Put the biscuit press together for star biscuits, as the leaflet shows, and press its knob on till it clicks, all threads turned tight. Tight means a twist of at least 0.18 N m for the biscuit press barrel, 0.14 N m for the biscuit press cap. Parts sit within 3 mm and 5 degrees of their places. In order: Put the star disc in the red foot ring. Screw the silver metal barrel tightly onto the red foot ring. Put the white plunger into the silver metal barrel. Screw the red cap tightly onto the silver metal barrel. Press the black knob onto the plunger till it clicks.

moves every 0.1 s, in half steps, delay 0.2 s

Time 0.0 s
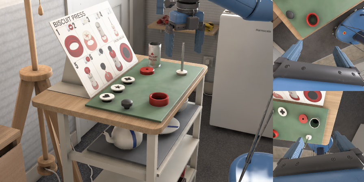C525 R518582629497600498510502599094e597541640 L531593526497600501592502540094e607559538

hold
B501504500
B505514499
B510527498
L496504493 B514540497
B517549496
B519555496
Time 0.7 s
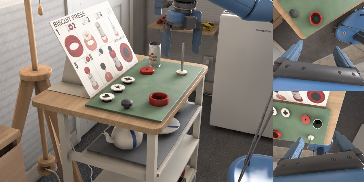C525 R513582622497600497511503599094e591541631 L525592518497600500592503540094e601559528

B520556496
R502498500 B520554496
B517548496
B514539497
B510528498
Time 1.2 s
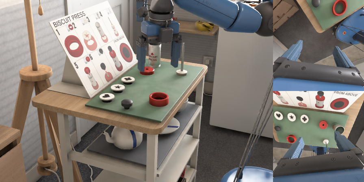C525 R495582595498600498512502599094e575541605 L506593491498600501592502538094e583559502

B506515499
hold
hold
hold
hold
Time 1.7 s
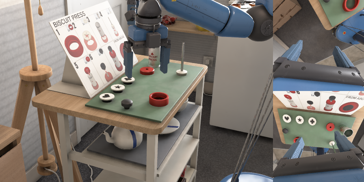C525 R491582590497600498512502599094e570541598 L502593486498600501592502538094e578559496

hold
hold
hold
hold
hold
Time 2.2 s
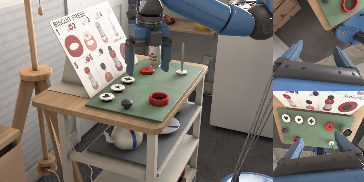C525 R491582589498600498512502599094e570541598 L501593485498600501592502538094e578559496

hold
R515514524499508504478 L493510527507494504500
R526532545501516506500 L483524554515490506472
R536546562501520506500 L478532575519486509500
R540552571501524506500 L477534589522482511500
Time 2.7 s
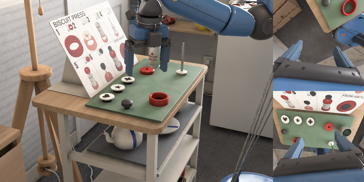C525 R494586595495600498518503598090e575545601 L500595491495600506591502542094e579560496

R547554577501526504500 L476534593524482512500
R549554578500526500500 L474534592523482514500
R548554573499524494500 L472534592523482514500
R545552568498524489500 L472536592523482516500
R539546559500520490500 L470536591522482518500
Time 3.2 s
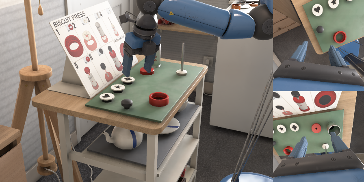C525 R506601615494600500541503591072e589553608 L492605516482595525582501557066e582561500

R530536544500516492500 L470534591522482518500
R517520525 L470532591522482518500
R504504507500502498500 L472534590522482518500
L473536586520482519500
R500498498 L473534580518482519500
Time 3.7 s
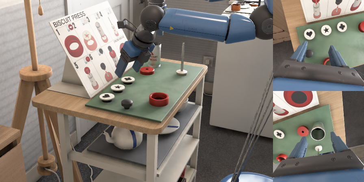C525 R513608625500600499552501586072e592555611 L483616544460583539570500571066e585561503

L477530569514486518500
L483524552511490515500
L490512526506494508500
L496502507503498503500
hold
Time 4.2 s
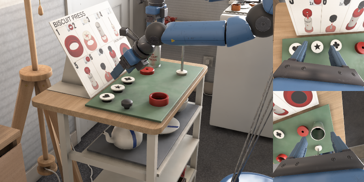C525 R513608625500600500552500586072e592555611 L479622557447574542562500578066e583561507

hold
hold
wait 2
L498498500
hold
hold
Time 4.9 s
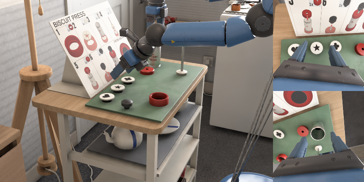C525 R513608625500600500552500586072e592555611 L478622557447573543562500578066e583561507

hold
R500522498 L490518508
R500542498 L480538516
R498548500 L482544516
R498542501 L489542510
R500532500 L495534503
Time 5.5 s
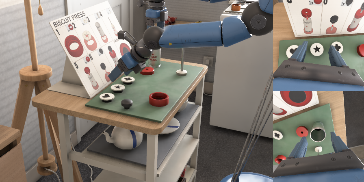C525 R513614625500600500552500586072e591555611 L475628559447573543563500578066e577559509

R500522498502500500470 L500524500500500500478
R500512498 L502512499
L500504500
L500500500
hold
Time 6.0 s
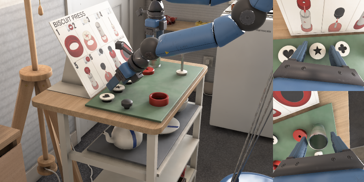C525 R513621625500600500551500586066e591554611 L474635560447573543562500578058e573557511

hold
hold
L500500500500500500492
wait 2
L505470497500498500500
L517442490500496500500
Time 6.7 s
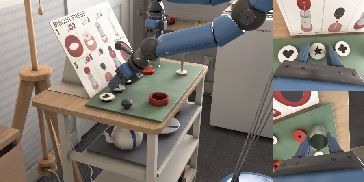C525 R513621625500600500551500586051e591554611 L474635560447573543562500578049e573557511

L546448472500494500500
L572468456500492500500
L587484445500492500500
L590496442500492500500
L590500443500492500500
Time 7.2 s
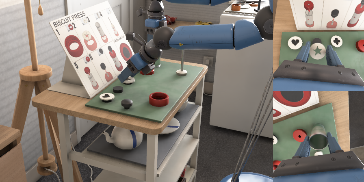C525 R513621625500600500551500586051e591554611 L489624551444573539558500582049e595563503

L587502445500492500500
L575502454500492500500
L556504464500494500500
L531502481
hold
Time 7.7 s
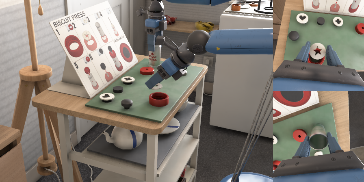C525 R513621625500600500551500586051e591554611 L511624537442573535552500586049e619562495

hold
hold
hold
hold
hold
L502502500
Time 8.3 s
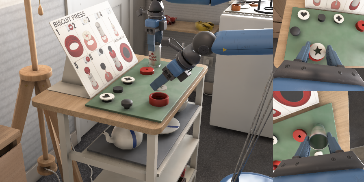C525 R513621625500600500551500586051e591554611 L511624537442573535552500586049e620562495

hold
R500500500
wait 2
L500510500
L499522498
L499524498
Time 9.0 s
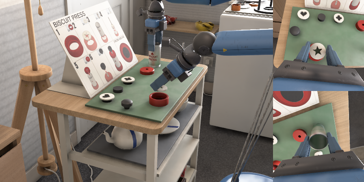C525 R513621625500600500551500586051e591554611 L511626537442573535552500586049e620562495

L500522500
L500516500
L500510500500500500532
L500506500
hold
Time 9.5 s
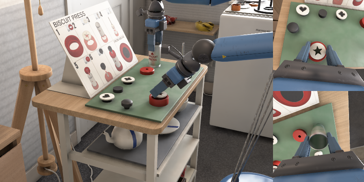C525 R513621625500600500552500586051e591554611 L511631537442573535552500586049e618562496

hold
hold
hold
hold
hold
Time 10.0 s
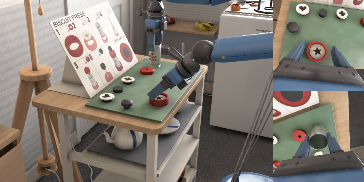C525 R513621625500600500551500586051e591554611 L511631537442573535552500586081e618562496

hold
R502476490500496500500 L504504499506500510500
R504454476500492500500 L507506498514500520500
R503458453500486500500 L510506494515500524500
R503474435500482500500 L512502495515500524500
R501482426500482500500 L510502494513500522500
R497488425498480500500 L505504495510500519500
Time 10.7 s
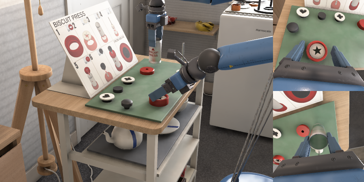C525 R513614617500600501544500590051e593556608 L513633537432561541552500585081e623562495

R495490427498480500500 L503506497509500514500
R494490420500480500500 L498508500507500512500
R493490408500476500500 L493510504504500509500
R493488400498472500500 L493510504503500505476
R492488397498472500500 L495506503
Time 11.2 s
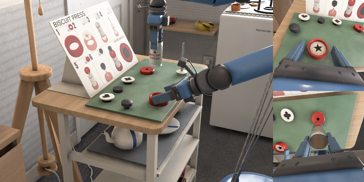C525 R512611596500600501526499596051e592555600 L513635536424547546552500586081e622562496

R492490395500472500500 L498502501
R492490395500472500500
R494492396500474500500
R494494396498474500500
R498498397498472501500
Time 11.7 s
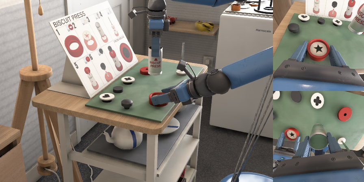C525 R510608564500600501497499600051e586551589 L512636536424545546552500586066e621562496

R504502398498472501500
R509508410500478500500
R517512430
R518512453
R509506480
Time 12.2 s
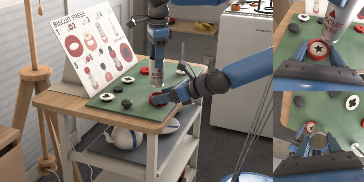C525 R512609540500600501477499597051e582545577 L512636536424545546552500586066e621562496

hold
R500500502498498500500
hold
R500498502500500500500
R502502500
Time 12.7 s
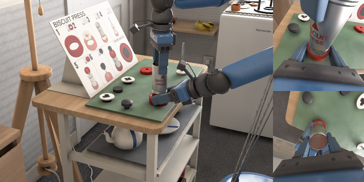C525 R513611536500600500476500597051e582544576 L512636536424545546552500586066e621562496

R502510500
R501516502
R500516502
R500514500
R500512500
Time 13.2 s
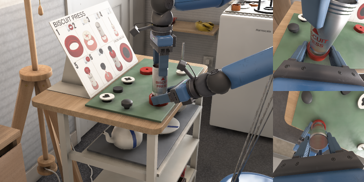C525 R513614536500600500476500597051e582544576 L512636536424545546552500586066e621562496

R500508500
R500506500
R500506500500522500500
R502506500500564500500
R502506500500596500500
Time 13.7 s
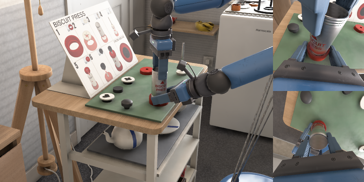C525 R513616536500600500478500598051e581544576 L512636536424545546552500586066e620562496

R502506500500608500500
R502506500500610500500
R502506500500610500500
R500506500500610500500
R500506500500610500500
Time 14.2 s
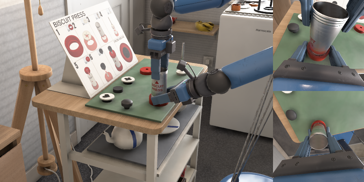C525 R513616536500600500564500577051e581544576 L512636536424545546552500586066e621562496

R500506500500610500500
R500506500500610500500
R500506500500610500500
R502506500500610500500
R500506500500610500500
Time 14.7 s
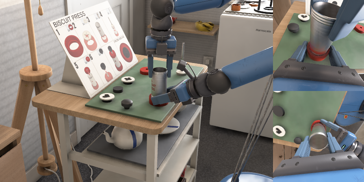C525 R513616536500600500597500474051e581544576 L512636536424545546552500586066e620562496

R500506500500610500500
R500506500500610500500
R500506500500610500500
R500506502500610500500
R500506502500610500500
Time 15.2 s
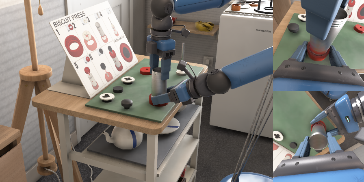C525 R513616536500600500536500407051e581544575 L512636536424545546552500586066e620562496

R500506502500610500500
R501506502500610500500
R501506502498610500500
R501506502498610500500
R502506500500610500500
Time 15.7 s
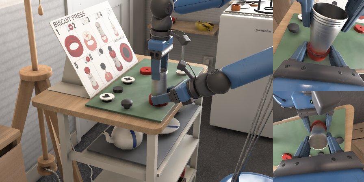C525 R513616536500600500439500421051e581544576 L512636536424545546552500586066e621562496

R502506500500610500500
R502506500500610500500
R501506502500610500500
R501506502500610502500
R501506502500610502500
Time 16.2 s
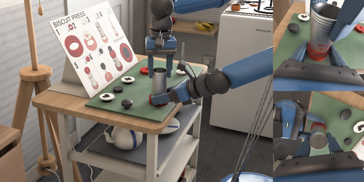C525 R513616536500600500403500523051e581543575 L512636536424545546552500586066e621562496

R500506500500590500500
R500506500500546500500
hold
hold
R501506502500502500513
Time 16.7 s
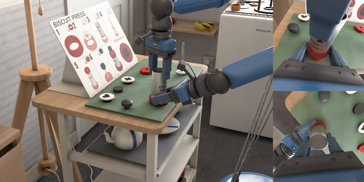C525 R513617536500600500434500575051e581543575 L512636536424545546552500586066e621562496

hold
hold
hold
hold
hold
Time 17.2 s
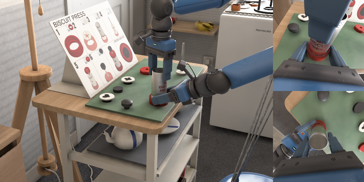C525 R513617536501600500434500575064e581544576 L513636536424545546552500586066e621562496

R500498500500496502500
R500498500500462502500
R500500500500422500500
R500500500500404500500
R500500500500402500500
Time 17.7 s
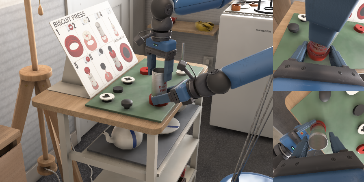C525 R513617536500600500420500560064e581544576 L513636536424545546552500586066e621562496

R500500500500400500500
R500498500500400500500
R500498500500400500500
R500500500500400500500
R500500500500400500500
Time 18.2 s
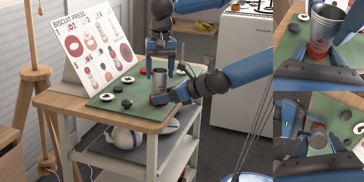C525 R513617536500600500408500461064e581544576 L512636536424545546552500586066e621562496

R500498500500400500500
R500498500500400500500
R500498500500400500500
R500500500500402500500
R500500500500400500500
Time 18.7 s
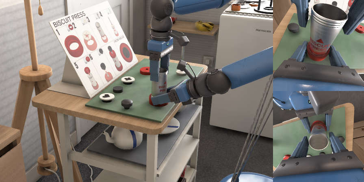C525 R513617536500600500469500405064e581544576 L512636536424545546552500586066e621562496

R502498500500400500500
R500498500500400500500
R500500500500400500500
R500500500500400500500
R500498500500400500500
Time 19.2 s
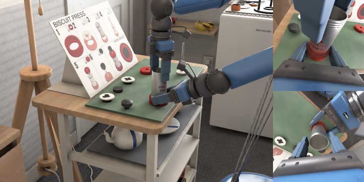C525 R513617536500600500560500420064e581543576 L512636536424545546552500586066e621562496

R500498500500400502500
R500498500500402502500
R500500500500406500500
R500500500500438500500
hold
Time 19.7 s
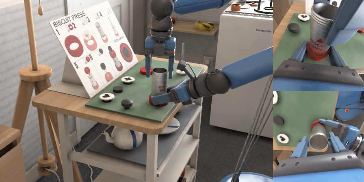C525 R513617536500600500600500502064e581544576 L512636536424545546552500586066e621562496

hold
R500500500500500500478
hold
R500498500
hold
hold
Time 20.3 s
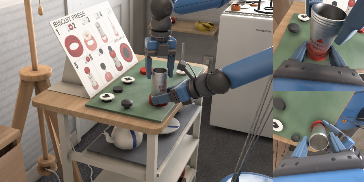C525 R513617536500600500598500520064e581544576 L512636536424545546552500586066e621562496

R500500500
R500500500500506500500
R500500500500542500500
R500500500500584500500
R500500500500604500500
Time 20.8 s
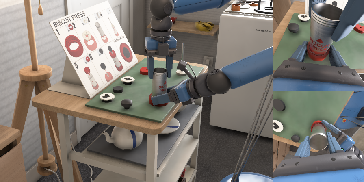C525 R513617536500600500600500507051e581544576 L512636536424545546552500586066e621562496

R500500500500608500500
R500500500500610500500
R500500500500610500500
R500500500500610500500
R498500500500610500500
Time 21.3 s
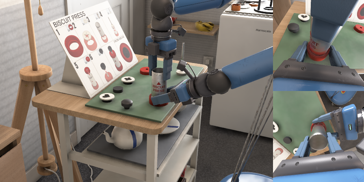C525 R513617536500600500558500418051e581544576 L512636536424545546552500586066e621562496

R498500500500610500500
R500500502500608500500
R500500502500608500500
R498500501500610500500
R500500502500610500500
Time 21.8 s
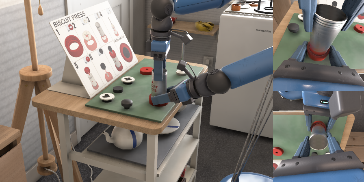C525 R513617536500600500459500409051e581544576 L512636536424546546552500586066e621562496

R500500502500610500500
R500500502500610500500
R500500502500610500500
R500500502500610500500
R500500502500610500500
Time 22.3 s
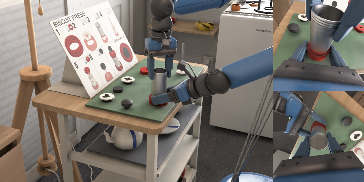C525 R513617536500600500400500491051e581544576 L512636536424545546552500586066e621562496

R500500502500610500500
R500500502500604500513
R500500502500566500500
R500500502500524500500
hold
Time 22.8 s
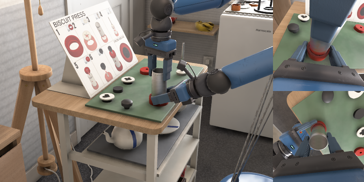C525 R513617536500600500431500573051e581543576 L512636536424545546552500586066e621562496

hold
R502500499
hold
hold
hold
hold
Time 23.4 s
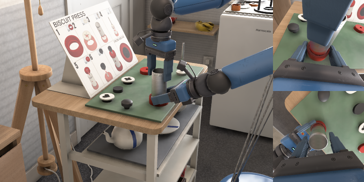C525 R513617536500600500433500574064e581544576 L512636536424545546552500586066e621562496

R500500500500454500500
R500500500500408500500
R500498500500394500500
R500498500500392500500
R500500500500392500500
R500500500500392500500
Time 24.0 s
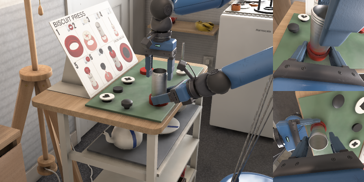C525 R513617536500600500402500518064e581543576 L512636536424545546552500586066e621562496

R500498500500392500500
R500498500500392500500
R500500500500392500500
R500500500500392500500
R500500500500390500500
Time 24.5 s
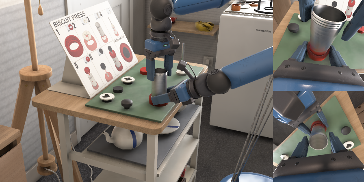C525 R513617536500600500434500425064e581543575 L512636536424545546552500586066e621562496

R500498500500390500500
R502500500500392500500
R502500500500392500500
R500500500500392500500
R500500500500400500500
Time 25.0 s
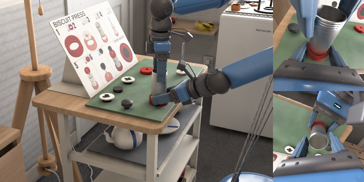C525 R513617536500600500531500405064e581544576 L512636536424545546552500586066e621562496

R500500500500438500500
R500498500500478500500
hold
R502500500500500500478
R502500500
